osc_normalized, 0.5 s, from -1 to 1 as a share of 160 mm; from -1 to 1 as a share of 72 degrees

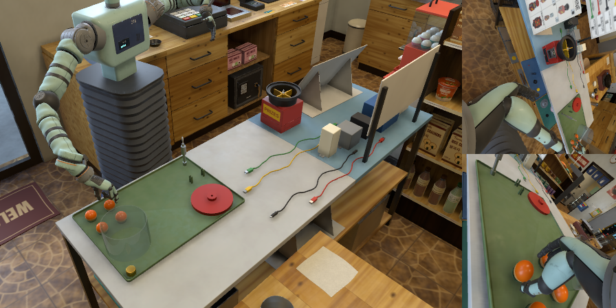R 443 -585 56, 0 0 -100, 95 33 0, 36, tips 13 6 104, 13 72 106, 5 36 62. L 299 299 374, 36 -93 -8, -39 -23 89, 81, tips 13 10 103, 18 -89 104, 3 -90 105. Base. Camera 1349 -1225 1063, -41 68 -62, 85 52 1

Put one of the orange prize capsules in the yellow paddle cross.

[-0.002, 0.003, -0.140, 0.000, 0.000, 0.000, 0.11, 0.000, 0.000, 0.000, 0.000, 0.000, 0.000, 0.000, 0.000, 0.000, 0.000, 0.000, 0.000, 0.000, 0.000, 0.000, -1.00, 0.000, 0.000, 0.000, 0.000, 0.000, 0.000, 0.000, 0.000, 0.000, 0.000, 0.000, 0.000]
